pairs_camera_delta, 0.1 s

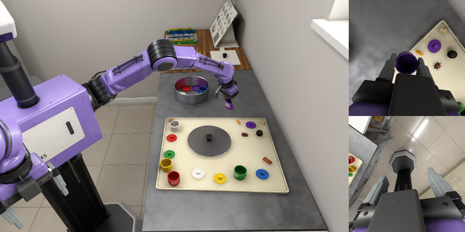R -301 200 548, 6 76 64, -67 50 -54, 94. L 282 -73 1211, 33 60 72, 53 52 -67, 49. Base. Camera 857, -6 -76 -64

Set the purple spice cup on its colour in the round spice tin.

R: position x=+0 y=+0 z=+0 rotation rx=-0.1 ry=+0.0 rz=+0.0 | L: position x=-31 y=-39 z=+49 rotation rx=+0.1 ry=-5.7 rz=-4.1 grip=-10
